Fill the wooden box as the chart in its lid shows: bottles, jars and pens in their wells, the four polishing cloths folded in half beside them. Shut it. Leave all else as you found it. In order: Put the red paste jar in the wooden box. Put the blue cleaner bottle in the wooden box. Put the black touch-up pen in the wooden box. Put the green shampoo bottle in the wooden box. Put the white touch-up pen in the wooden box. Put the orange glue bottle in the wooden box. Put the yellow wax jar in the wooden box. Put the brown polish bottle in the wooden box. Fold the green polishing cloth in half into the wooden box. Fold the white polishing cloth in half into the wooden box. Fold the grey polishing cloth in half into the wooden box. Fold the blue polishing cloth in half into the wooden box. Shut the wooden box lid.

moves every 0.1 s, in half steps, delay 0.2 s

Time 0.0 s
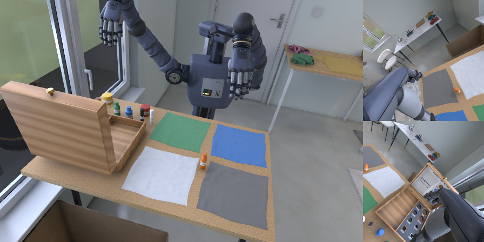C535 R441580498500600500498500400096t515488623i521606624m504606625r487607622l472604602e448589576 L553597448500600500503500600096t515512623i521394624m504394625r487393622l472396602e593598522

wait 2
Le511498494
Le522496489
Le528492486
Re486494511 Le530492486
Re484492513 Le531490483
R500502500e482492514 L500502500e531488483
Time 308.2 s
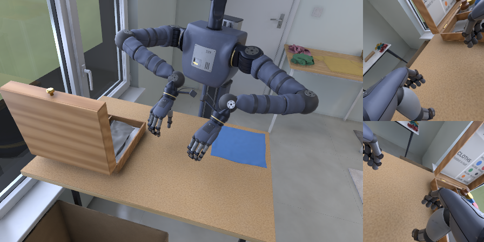C535 R503662463506600496447499415062t515508624i521586625m504585625r487586621l473588609e450592528 L541662436494600504564501577062t515492624i521415625m504414625r487414622l473412609e643611472

B461497573
B463498568
R498500500 B466498562
B470498554
B476499543
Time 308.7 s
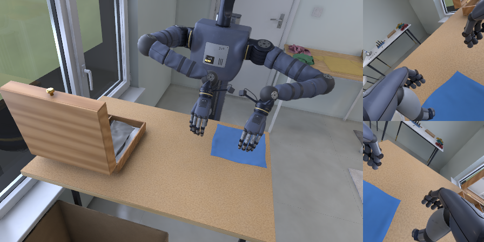C535 R545662473506600497472499404062t515508624i521586625m504585625r487586621l473588609e476592521 L589662457493600502541501591062t515492624i521415625m504414625r487414622l473412609e677611518

R498500498 L498500498 B483499530
R493502497 B491500517
hold
L495502495
hold
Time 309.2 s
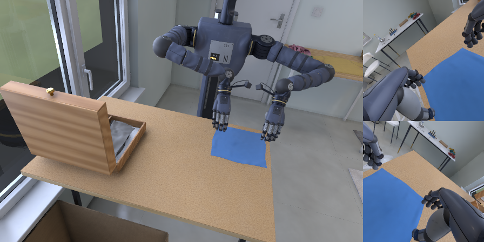C535 R562662482507600498484499401062t515508624i521586625m504585625r487586621l473588609e486592520 L608662471493600501529501596062t515492624i521415625m504414625r487414622l473412609e687611538

hold
R500498502 L501498504
hold
hold
R500506500 L500506498
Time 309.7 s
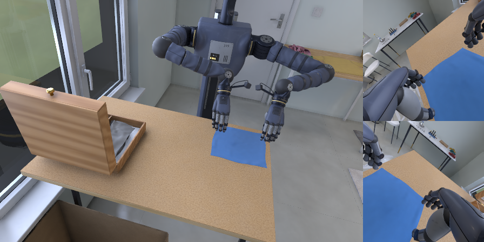C535 R562662481507600498484499401062t515508624i521586625m504585625r487586621l473588609e486592520 L607662471493600501529501596062t515492624i521415625m504414625r487414622l473412609e686611537

R500514500 L500514500
R502522500 L500522500
R502528500 L500528498
R500534500 L499534496
R500538498 L499540496
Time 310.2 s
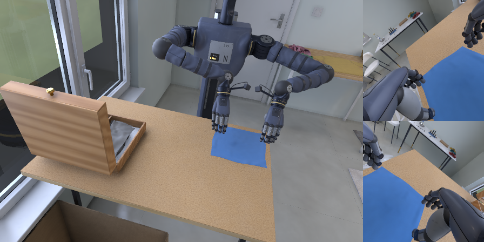C535 R562666481507600498484499401062t515508624i521586625m504585625r487586621l473588609e486595520 L607666471493600501529501596062t515492624i521415625m504414625r487414622l473412609e686613537

R502540498 L500540498
R502538500e509520496 L500538500500502500500
R502534500e511514496 L500534498
R500528500 L500530498
R500520500 L500520498
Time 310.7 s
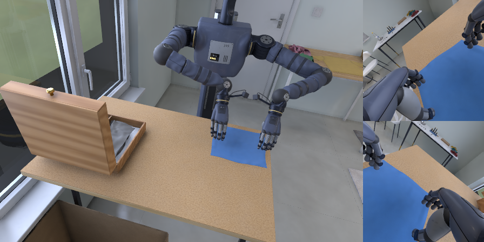C535 R562676481507600498484499401062t515508624i521586625m504585625r487586621l473588609e488601519 L607676470493600501530501595062t515492624i521415625m504414625r487414622l473412609e685617537

R500512500 L500512500
R500508500 L500506500
hold
hold
hold
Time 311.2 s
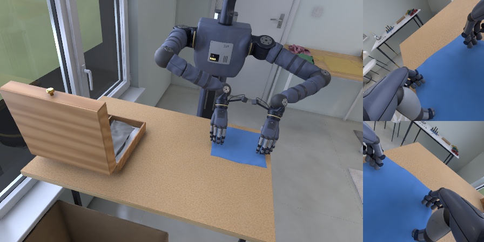C535 R562680480507600498484499401062t515508624i521586625m504585625r487586621l473588609e489603519 L607680469493600501530501595062t515492624i521415625m504414625r487414622l473412609e684618537

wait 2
R500502500 L498502500
R500504500
R500506500 L500504500
R500508500
R500508502 L500502502
R500506502 L500504502
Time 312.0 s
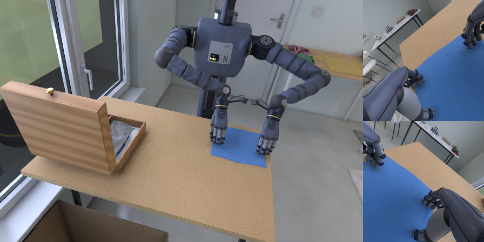C535 R563682480507600498484499401062t515508624i521586625m504585625r487586621l473588609e489604519 L607681469493600501530501595062t515492624i521415625m504414625r487414622l473412609e684619536

R500506500
L500502500
R500506502500500500500 L498504498
hold
L500504500
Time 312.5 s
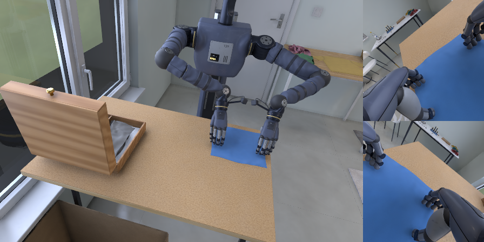C535 R563682480507600497483498401062t515508624i521586625m504585625r487586621l473588609e489604519 L607682470493600501530501595062t515492624i521415625m504414625r487414622l473412609e684619536

R500506500
L500504500
L500504500
R500504500 L500504500500500500500
Rt500500501 L500506500m501501500
hold
R500506500m500501501 Lt501500500
